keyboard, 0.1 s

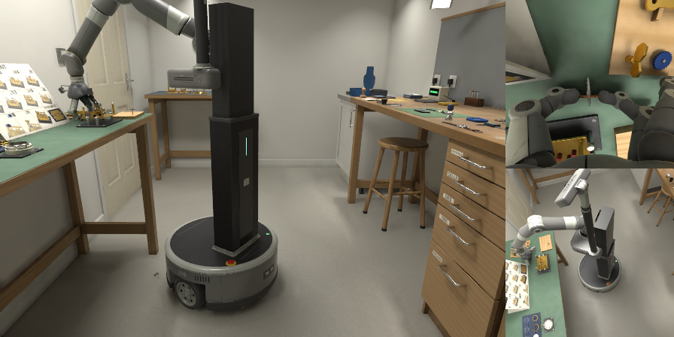R -821 242 1594, -1 100 7, 19 -7 98, 29, tips 0 -29 158, 30 120 161, 0 24 159, -30 120 161. Base. Camera 1130, 0 30 96, 100 0 0

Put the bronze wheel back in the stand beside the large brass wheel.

> r1 x16 thumb 0 1 0 index 0 -2 2 ring 0 -3 2
